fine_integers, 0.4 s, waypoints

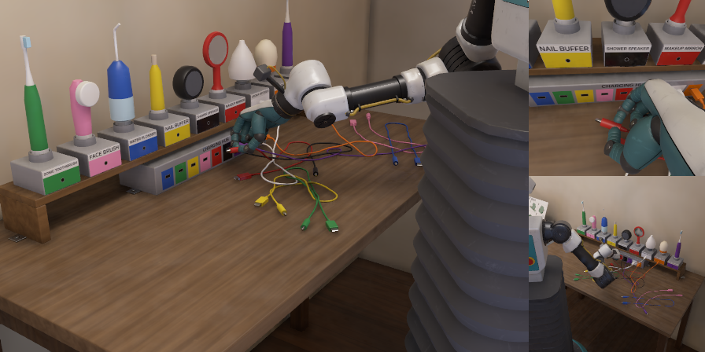R 416 -469 62, 47 21 -86, 42 -91 0, 1, tips 19 34 107, 19 54 109, 6 45 62, -10 42 56, -22 42 51. Base. Camera 469 827 533, -8 -92 -38, -100 9 -1
41587,-46888,6160,-28554,-6285,-7913,51,1875,3378,10665,1872,5374,10877,637,4485,6245,-995,4189,5579,-2186,4185,5058,0,0,0

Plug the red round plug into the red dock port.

38006,-51335,8749,-30422,801,-8232,0,1983,5178,9467,2372,3269,9278,636,4489,6319,-1012,4309,5533,-2123,4117,5077,-5,-4,1
